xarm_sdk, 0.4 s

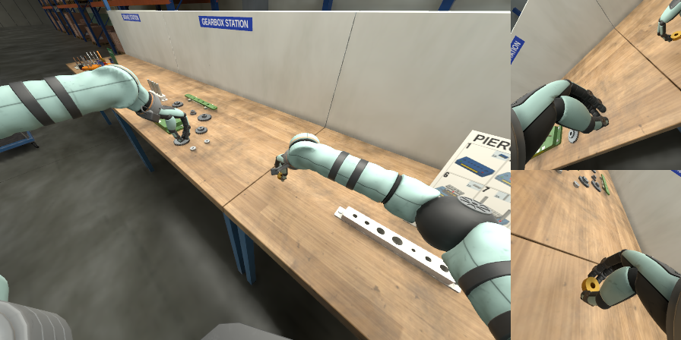R 605 60 63, 0 0 -100, 89 46 0, 21, tips 13 23 104, 19 56 105, 5 57 105. L 546 367 219, 0 0 -100, -97 26 0, 5, tips 13 -30 105, 20 -48 105, 5 -48 105. Base. Camera 149 30 516, 70 19 -69, 24 -97 -3
right.set_servo_cartesian([605.0, 59.9, 62.7, 180.0, -0.2, 117.2])
right.set_gripper_position(223)
right.move_thumb(13.2, 22.9, 104.2)
right.move_index(19.5, 56.5, 105.2)
right.move_middle(4.6, 56.7, 105.1)
left.set_servo_cartesian([546.5, 367.3, 219.0, 179.9, -0.2, -104.8])
left.set_gripper_position(56)
left.move_thumb(13.0, -30.5, 104.7)
left.move_index(20.3, -48.4, 105.3)
left.move_middle(5.3, -48.3, 105.2)
base.move(0.0, 0.0, 0.0)

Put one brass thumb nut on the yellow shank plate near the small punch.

right.set_servo_cartesian([601.9, 55.8, 65.4, 179.6, -0.3, 117.1])
right.set_gripper_position(65)
right.move_thumb(12.2, 35.9, 100.2)
right.move_index(18.7, 50.0, 103.5)
right.move_middle(5.6, 49.7, 103.1)
left.set_servo_cartesian([542.4, 362.4, 223.3, 180.0, 0.0, -104.8])
left.set_gripper_position(57)
left.move_thumb(12.9, -29.9, 105.0)
left.move_index(20.2, -49.3, 106.1)
left.move_middle(5.3, -48.4, 105.8)
base.move(-48.9, -47.0, -2.3)
